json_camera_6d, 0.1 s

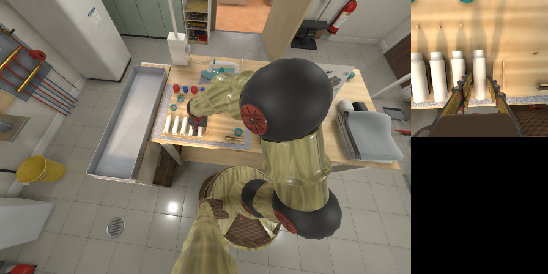R -34 -45 845, 2 27 96, 99 12 -5, 38. Base. Camera 796, 0 -38 -92
{"arm": {"position": [-0.034, -0.045, 0.845], "rotation": [0.124, -0.955, 0.271, 0.992, 0.115, -0.049], "gripper": 0.038}, "base": [0.000, 0.000, 0.000]}

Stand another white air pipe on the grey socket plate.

{"arm": {"position": [-0.035, -0.045, 0.844], "rotation": [0.124, -0.955, 0.270, 0.992, 0.115, -0.048], "gripper": 0.000}, "base": [0.000, 0.000, 0.000]}
